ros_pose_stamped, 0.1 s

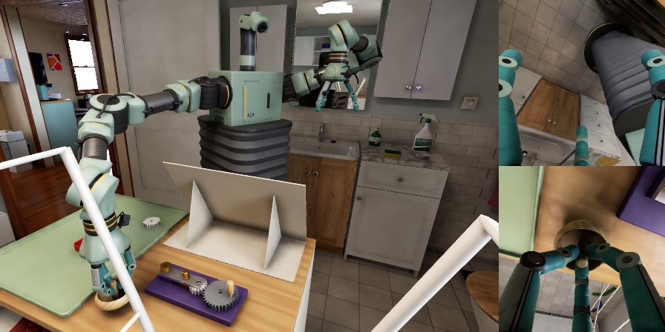R 386 -663 63, 0 0 -100, 94 33 0, 9, tips 0 -12 146, 11 6 147, -11 6 146. L 359 134 405, 0 0 -100, 0 -100 0, 142, tips 0 82 147, 71 -41 147, -71 -41 147. Base. Camera 942 -725 526, -73 59 -34, 62 78 2
right_pose: {position: {x: 0.3864, y: -0.6634, z: 0.0631}, orientation: {x: -0.579, y: -0.815, z: -0.001, w: 0.001}}
right_gripper: {position: 0.0094}
right_thumb: {thumb_x: 0.0000, thumb_y: -0.0124, thumb_z: 0.1464}
right_index: {index_x: 0.0110, index_y: 0.0062, index_z: 0.1467}
right_middle: {middle_x: -0.0113, middle_y: 0.0064, middle_z: 0.1464}
left_pose: {position: {x: 0.3592, y: 0.1338, z: 0.4054}, orientation: {x: -1.000, y: 0.000, z: 0.001, w: 0.001}}
left_gripper: {position: 0.1421}
left_thumb: {thumb_x: 0.0000, thumb_y: 0.0820, thumb_z: 0.1466}
left_index: {index_x: 0.0711, index_y: -0.0410, index_z: 0.1465}
left_middle: {middle_x: -0.0711, middle_y: -0.0410, middle_z: 0.1465}
base: {forward: 0.0000, left: 0.0000, turn_left: 0.000}

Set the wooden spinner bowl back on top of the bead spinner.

right_pose: {position: {x: 0.3857, y: -0.6634, z: 0.0862}, orientation: {x: -0.579, y: -0.815, z: -0.001, w: 0.002}}
right_gripper: {position: 0.0000}
right_thumb: {thumb_x: 0.0000, thumb_y: -0.0060, thumb_z: 0.1434}
right_index: {index_x: 0.0030, index_y: 0.0013, index_z: 0.1427}
right_middle: {middle_x: -0.0035, middle_y: 0.0017, middle_z: 0.1418}
left_pose: {position: {x: 0.3589, y: 0.1340, z: 0.4055}, orientation: {x: -1.000, y: 0.000, z: 0.001, w: 0.001}}
